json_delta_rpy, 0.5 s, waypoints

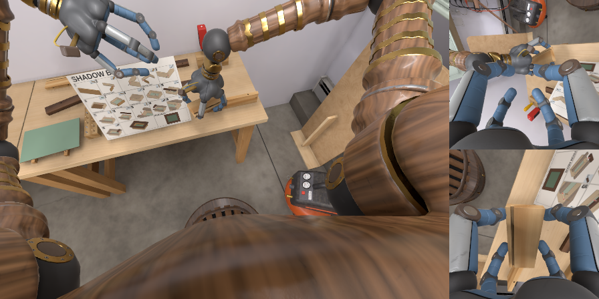R 583 -47 163, 13 24 -96, 93 -35 4, 85, tips 0 -54 179, 55 3 178, 3 50 177, -59 -2 178. L 570 78 418, -12 -70 -70, -61 61 -50, 54, tips 0 37 178, 37 0 178, 0 -37 178, -37 0 178. Base. Camera 96 -15 743, 40 -11 -91, -26 -97 0

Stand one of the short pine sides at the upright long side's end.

{"right": {"position": {"x": -2.4, "y": 20.9, "z": 57.4}, "rotation": {"roll": 6.6, "pitch": -11.0, "yaw": 16.1}, "grip": 0.36, "thumb": {"thumb_x": 0.0, "thumb_y": 12.5, "thumb_z": -3.4}, "index": {"index_x": -16.6, "index_y": -13.7, "index_z": -5.1}, "middle": {"middle_x": -8.5, "middle_y": -9.0, "middle_z": -2.0}, "ring": {"ring_x": 9.0, "ring_y": 6.9, "ring_z": -2.0}}, "left": {"position": {"x": 41.2, "y": 4.7, "z": -10.2}, "rotation": {"roll": 0.4, "pitch": -0.3, "yaw": -4.8}, "grip": 0.26, "thumb": {"thumb_x": 0.0, "thumb_y": -0.9, "thumb_z": 0.5}, "index": {"index_x": -1.5, "index_y": 0.0, "index_z": 0.4}, "middle": {"middle_x": 0.0, "middle_y": 2.0, "middle_z": 0.4}, "ring": {"ring_x": 1.3, "ring_y": 0.0, "ring_z": 0.3}}}
